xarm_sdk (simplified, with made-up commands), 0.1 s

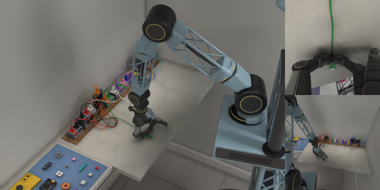R 542 -64 824, -9 -8 -99, -52 -84 12, 0, tips 0 -13 157, 30 117 164, 0 7 160, -30 119 162. Base. Camera 122 1434 2290, 22 -76 -61, -96 -27 -2
arm.set_servo_cartesian([542.1, -64.1, 823.8, 173.2, 1.9, -32.1])
arm.set_gripper_position(0)
arm.move_thumb(0.0, -13.2, 156.7)
arm.move_index(30.3, 117.1, 163.7)
arm.move_middle(0.0, 7.3, 159.9)
arm.move_ring(-30.3, 118.9, 161.8)
base.move(0.0, 0.0, 0.0)

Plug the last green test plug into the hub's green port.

arm.set_servo_cartesian([540.7, -64.4, 822.1, 172.9, 2.0, -32.1])
arm.move_thumb(0.0, -9.7, 155.3)
arm.move_index(30.3, 119.7, 161.7)
arm.move_middle(0.0, -2.1, 155.0)
arm.move_ring(-30.3, 114.8, 165.0)
